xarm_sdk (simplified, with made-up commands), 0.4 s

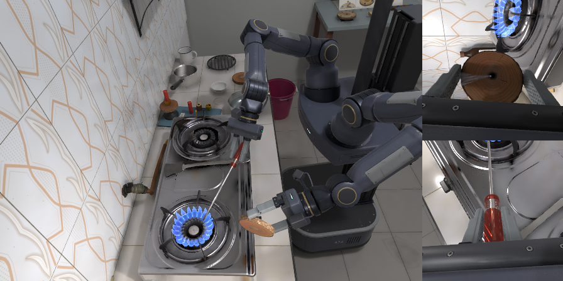R 503 271 196, 37 51 -78, 81 -59 0, 25. L 485 546 227, 94 6 -35, -35 1 -94, 92. Base. Camera 569 955 932, 1 -73 -69, -99 8 -11
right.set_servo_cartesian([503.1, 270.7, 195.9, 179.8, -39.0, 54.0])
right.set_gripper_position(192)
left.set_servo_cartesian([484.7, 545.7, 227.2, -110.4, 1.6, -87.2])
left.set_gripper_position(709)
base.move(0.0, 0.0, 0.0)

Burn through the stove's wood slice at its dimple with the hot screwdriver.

right.set_servo_cartesian([503.0, 270.8, 196.5, 179.8, -39.1, 54.0])
right.set_gripper_position(1)
left.set_servo_cartesian([484.7, 545.7, 227.3, -110.4, 1.5, -87.2])
left.set_gripper_position(634)
base.move(-0.1, 0.0, 0.0)
